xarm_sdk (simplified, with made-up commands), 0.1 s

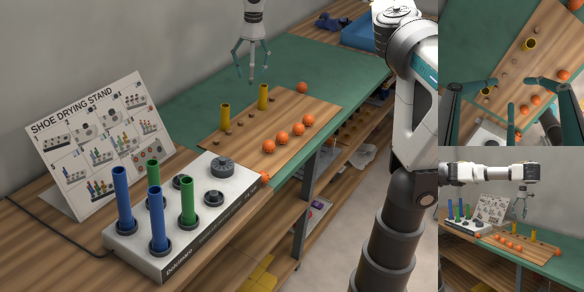R 296 -621 1019, 0 1 -100, -79 61 1, 62, tips 0 -38 200, 33 18 200, -33 19 200. Base. Camera 578 773 1742, -10 -80 -58, -99 12 1
arm.set_servo_cartesian([295.6, -620.8, 1019.0, 179.5, 0.3, -127.9])
arm.set_gripper_position(303)
arm.move_thumb(0.0, -37.7, 200.0)
arm.move_index(32.5, 18.5, 199.6)
arm.move_middle(-32.6, 18.7, 199.6)
base.move(0.0, 0.0, 0.0)

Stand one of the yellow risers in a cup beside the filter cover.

arm.set_servo_cartesian([254.4, -677.8, 1010.1, 179.7, 0.1, -127.9])
arm.set_gripper_position(305)
arm.move_thumb(0.0, -37.9, 200.0)
arm.move_index(32.9, 18.5, 199.7)
arm.move_middle(-32.9, 18.8, 199.6)
base.move(0.0, -0.1, 0.0)
